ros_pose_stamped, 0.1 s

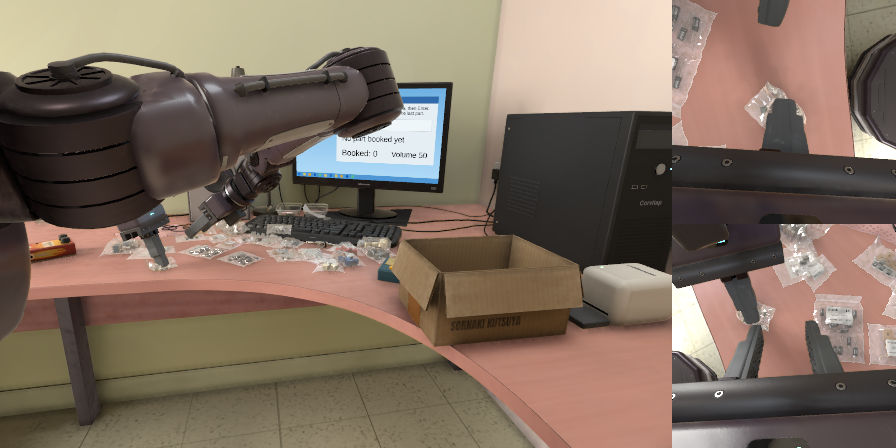R 599 -160 85, 27 72 -64, 94 -35 0, 40. L 577 -82 17, -5 -30 -95, -99 17 0, 0. Camera -236 -384 321, 96 -10 -26, -10 -99 1
right_pose: {position: {x: 0.5994, y: -0.1605, z: 0.0846}, orientation: {x: -0.744, y: -0.518, z: -0.347, w: 0.241}}
right_gripper: {position: 0.0398}
left_pose: {position: {x: 0.5768, y: -0.0818, z: 0.0168}, orientation: {x: 0.635, y: -0.756, z: 0.101, w: 0.120}}
left_gripper: {position: 0.0000}

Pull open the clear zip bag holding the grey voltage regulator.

right_pose: {position: {x: 0.5996, y: -0.1605, z: 0.0845}, orientation: {x: -0.744, y: -0.518, z: -0.346, w: 0.241}}
left_pose: {position: {x: 0.5762, y: -0.0816, z: 0.0147}, orientation: {x: 0.636, y: -0.756, z: 0.100, w: 0.120}}
left_gripper: {position: 0.0003}
